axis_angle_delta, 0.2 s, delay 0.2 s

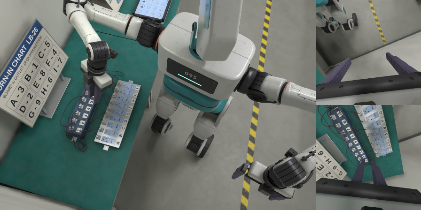R 364 -315 244, 28 -11 -95, 29 96 -2, 25. L 362 376 259, 0 0 -100, 0 100 0, 128. Base. Camera 646 137 1183, -37 -20 -91, -51 86 2

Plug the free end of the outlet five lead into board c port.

right position: -0.3 -1.8 0.8; rotation: 0.19 -0.18 0.96 5.1
left position: 0.0 0.0 0.0; rotation: 0.99 -0.13 0.05 0.1
base: 0.0 0.0 0.0
